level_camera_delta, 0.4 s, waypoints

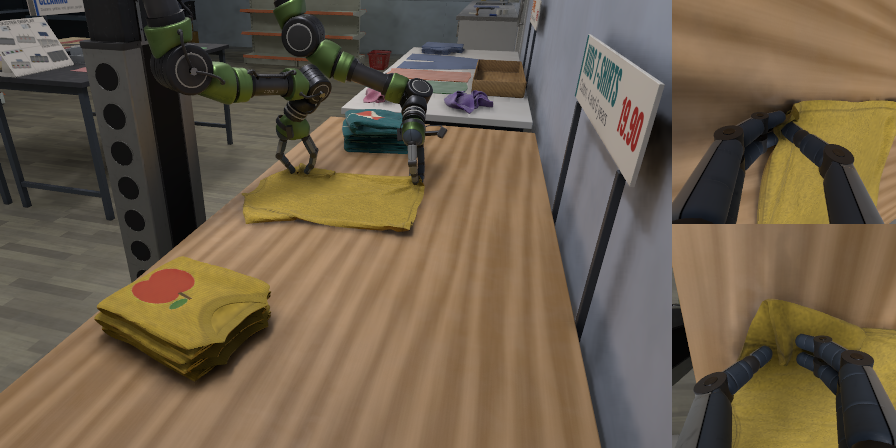R -98 481 1299, 13 99 5, 98 -12 -13, 25, tips 0 -22 146, 12 21 146, -12 21 147. L 209 477 1211, 5 91 -41, -31 -37 -87, 0, tips 0 5 145, 12 -7 147, -12 -7 147. Base. Camera 504, 0 45 89, 100 0 0

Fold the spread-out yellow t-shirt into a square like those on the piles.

R499504500500500500486t500508500i500493500m500492500 L500501500500500500500t500468477i500527485m500528484 B500500500
